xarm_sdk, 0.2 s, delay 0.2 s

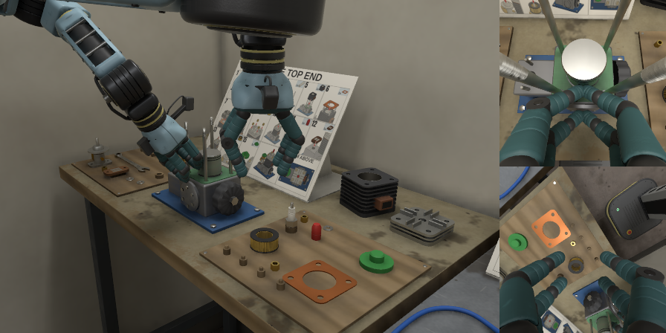R 451 -226 194, 0 1 -100, -83 56 1, 42, tips 19 -29 131, 19 29 131, -19 28 131, -19 -29 131. L 500 45 94, 54 0 -84, 0 -100 0, 0, tips 19 5 130, 19 -5 130, -19 -5 130, -19 5 130. Base. Camera 42 -682 412, 61 71 -34, 76 -65 0
right.set_servo_cartesian([450.9, -226.5, 194.1, 179.4, 0.5, -124.2])
right.set_gripper_position(316)
right.move_thumb(18.9, -28.9, 130.5)
right.move_index(18.6, 28.8, 130.8)
right.move_middle(-18.6, 28.4, 130.8)
right.move_ring(-18.6, -28.7, 130.6)
left.set_servo_cartesian([500.1, 45.4, 94.3, 180.0, -32.5, 0.2])
left.set_gripper_position(0)
left.move_thumb(18.7, 5.1, 129.8)
left.move_index(18.6, -4.7, 130.2)
left.move_middle(-18.6, -4.9, 130.5)
left.move_ring(-18.6, 4.8, 130.3)
base.move(0.0, 0.0, 0.0)

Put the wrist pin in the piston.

right.set_servo_cartesian([450.6, -226.4, 194.3, 179.5, 0.6, -124.2])
right.set_gripper_position(319)
right.move_thumb(18.9, -28.3, 130.6)
right.move_index(18.6, 29.1, 130.7)
right.move_middle(-18.6, 28.7, 130.8)
right.move_ring(-18.6, -28.9, 130.6)
left.set_servo_cartesian([503.1, 45.4, 94.8, 179.9, -32.5, 0.2])
left.move_thumb(18.6, -8.6, 123.4)
left.move_index(18.6, 15.6, 118.2)
left.move_middle(-18.6, 17.2, 117.9)
left.move_ring(-18.6, -17.2, 117.7)
base.move(-0.1, 0.0, 0.0)
